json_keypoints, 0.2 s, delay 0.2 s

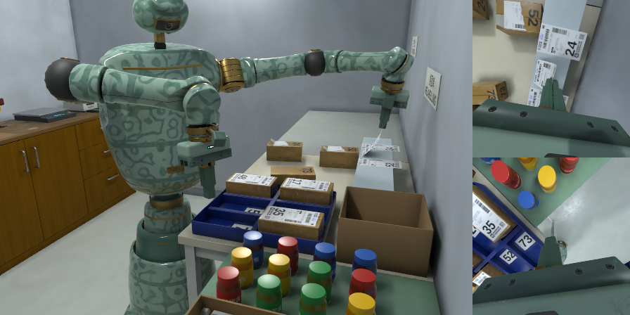R 562 -45 161, 9 3 -100, 24 -97 0, 0. L 412 648 208, -22 8 -97, 74 66 -11, 0. Base. Camera 1266 -320 475, -86 42 -30, 45 89 -2
{"right": {"points": [552.0, -47.8, 280.5, 560.0, -35.0, 161.1, 564.7, -54.4, 161.0]}, "left": {"points": [438.5, 637.8, 324.4, 419.2, 654.3, 206.7, 404.4, 641.0, 209.0]}, "base": [0.0, 0.0, 0.000]}

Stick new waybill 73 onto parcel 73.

{"right": {"points": [551.6, -48.3, 280.6, 559.7, -35.4, 161.2, 564.4, -54.9, 161.1]}, "left": {"points": [434.5, 586.5, 369.8, 423.8, 601.6, 250.8, 405.6, 593.2, 253.1]}, "base": [0.0, 0.1, 0.000]}
